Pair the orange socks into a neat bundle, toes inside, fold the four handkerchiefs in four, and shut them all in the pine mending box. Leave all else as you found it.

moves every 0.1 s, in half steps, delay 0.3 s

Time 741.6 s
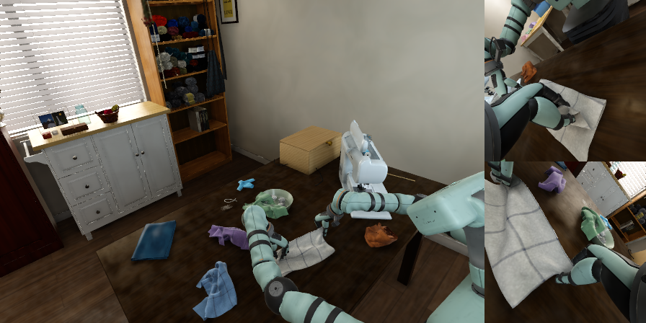C528 R568703456511599488430516570000t512535606i515542605m504537605e653669447 L519703429492600500400492503000t512467604i517457604m504457603e516664362

hold
hold
hold
R502500500498502498500 L498500502502500502500
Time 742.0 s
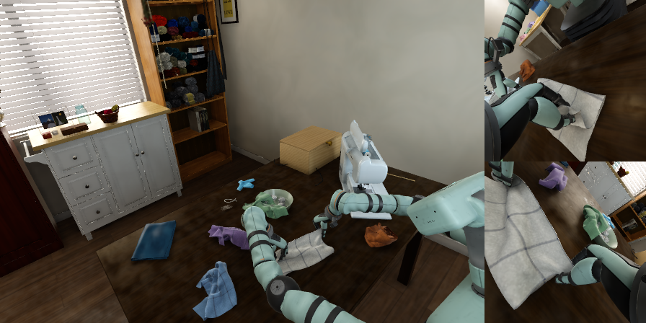C528 R567704456512598487430517570000t512535606i515542605m504537605e652669447 L519704430492600501400492504000t512467604i517457604m504457603e516664363

R500502502497502495500 L495502505504498503500
R500502502495502495500 L497504506504498503500
R500504502495504495500 L495504505506498503500
R500506502495504495500 L495504505506498503500
R502506502495504495500 L495504505506496503500
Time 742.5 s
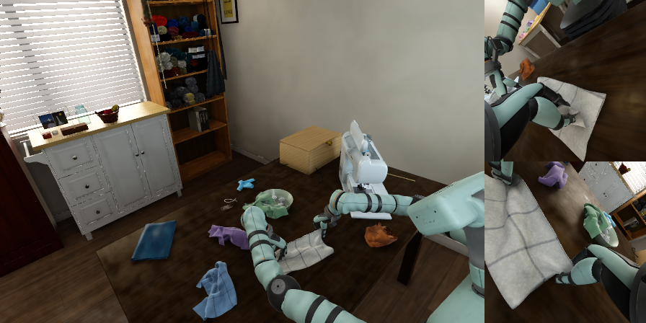C528 R567705457513598486431519570000t512535606i515542605m504537605e651669447 L518705431491600502400491503000t512467604i517457604m504457603e517664364

R502506502495502495500 L497504504505498505500
R502504502495502495500 L498504502505498505500
R502504502493504495500 L498504502506498503500
R500504502495504495500 L500502502506500503500
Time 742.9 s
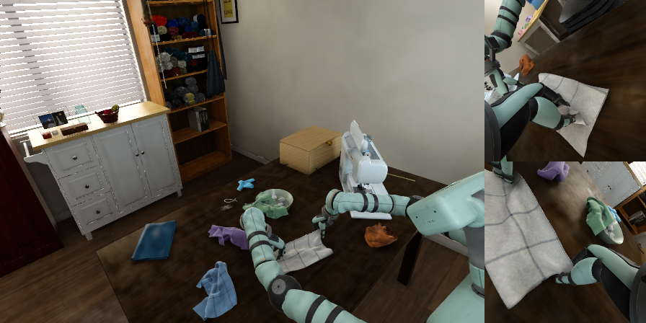C528 R567707458517597481434525571000t512535606i515542605m504537605e649669446 L516707433488599505401488501000t512467604i517457604m504456603e518665364

R502502502497502495500 L502500500506500503500
R502500500496502497500 L500500498
R502500498
R502498498
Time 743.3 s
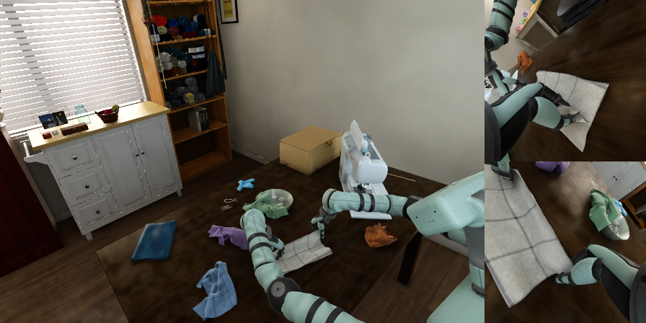C528 R567709458521595476437531571000t512535606i515542605m504537605e647669445 L515708435486599509401486499000t512467604i517457604m504456603e517666363

hold
hold
hold
hold
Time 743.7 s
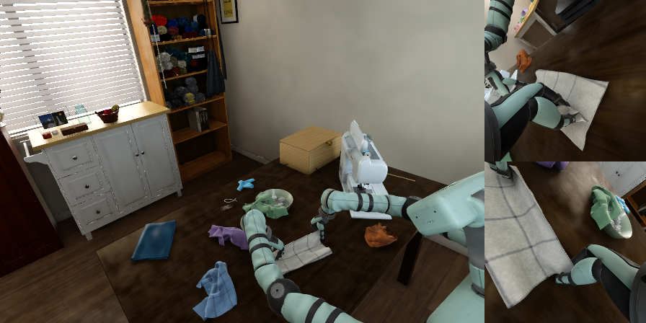C528 R567709459522594474438534571000t512535606i515542605m504537605e646669445 L515709435485598510401485499000t512467604i517457604m504456603e517667363

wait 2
R502496498498500498500t501516494i502490496m500497498 Lt501508500i500490501m499490502
Rt501505498i502499499m499505500 Lt501513500i500484501m499485503
R500498498500500500500t500492499i501510501m500512501 Lm499486502
Rt500487499i500514501m500519503 Lt500506500i500494500m500495500
Ri501515501m499514501 Lt500501500i500501500m500501499
Ri501511500 Lt500499500m500503500
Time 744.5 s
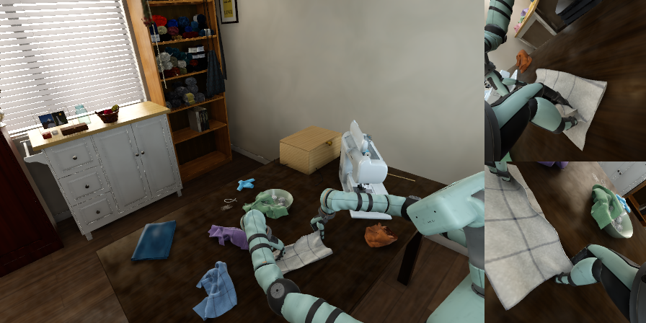C528 R567709459523594474439535571000t513535605i517541605m504539604e646668445 L515709435485598510401485499017t513475604i518446605m503445605e517667363

Rt500497500i500504499
hold
R502496498
L503496496
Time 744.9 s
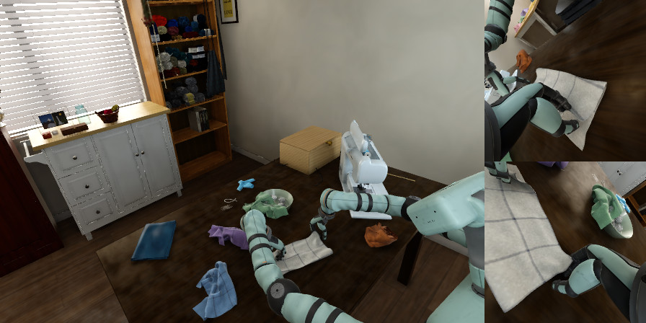C528 R567709459522594474438534571020t513523605i518556606m503555606e646668445 L515709435485598510401485499021t513478604i517444605m503444605e517667363

hold
hold
hold
hold
hold
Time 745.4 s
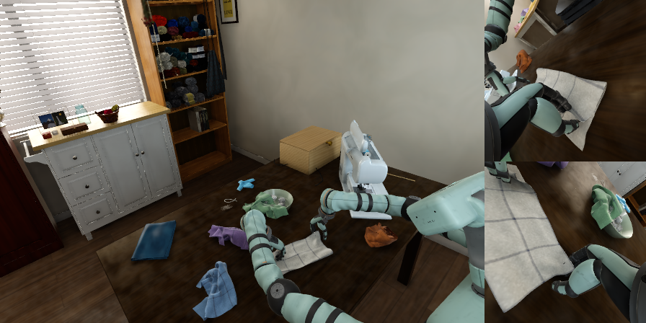C528 R567709459522594474438534571020t513522605i517556606m503556605e646668445 L515709435485598510401485499020t513478604i517444605m503445605e517667363

hold
R501496496502500502500 L503496496502498500500
R497494495505500505500 L501496496
R497494495505500505500 L501496496504500501500
R496494497505500505500 L500494498504498501500
R494494499507500505500 L498494500
R494494499507500505500 L496494499502498498500
